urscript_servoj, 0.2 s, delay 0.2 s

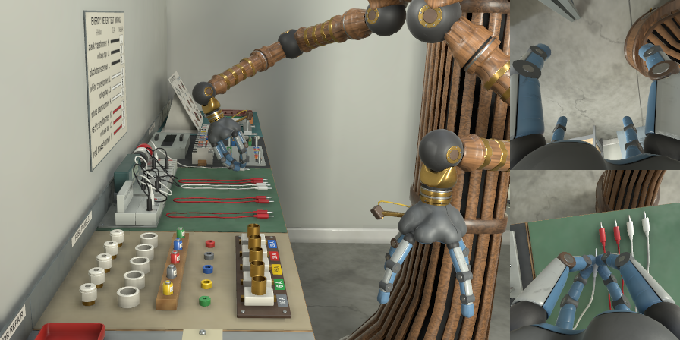R joints 57 78 -113 91 96 -88 -4, 535 -365 56, -47 5 -88, 70 63 -33, 10, tips 0 -11 177, 12 1 177, 2 19 177, -17 -2 178. L joints -25 -54 67 130 49 -97 96, 158 597 51, 0 0 -100, 45 -89 0, 195, tips 0 110 179, 110 0 179, 0 -110 179, -110 0 179. Torso joints 457. Base. Camera 550 1700 576, -3 -97 -25, -100 3 3
servoj([1.0022, 1.3569, -1.9784, 1.5904, 1.6699, -1.5362, -0.0626]) # right
rq_move(242) # right
set_thumb([0.000, -0.011, 0.177]) # right
set_index([0.012, 0.001, 0.177]) # right
set_middle([0.002, 0.019, 0.177]) # right
set_ring([-0.017, -0.002, 0.178]) # right
servoj([-0.4391, -0.9378, 1.1649, 2.2626, 0.8469, -1.6997, 1.6824]) # left
rq_move(0) # left
set_thumb([0.000, 0.110, 0.179]) # left
set_index([0.110, 0.000, 0.179]) # left
set_middle([0.000, -0.110, 0.179]) # left
set_ring([-0.110, 0.000, 0.179]) # left
set_torso([0.457])
set_base([0.000, 0.000, 0.0000])

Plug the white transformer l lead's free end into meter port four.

rq_move(244) # right
set_index([0.011, 0.000, 0.176]) # right
set_middle([0.000, 0.017, 0.176]) # right
set_ring([-0.015, 0.000, 0.177]) # right
set_base([0.000, 0.000, 0.0001])
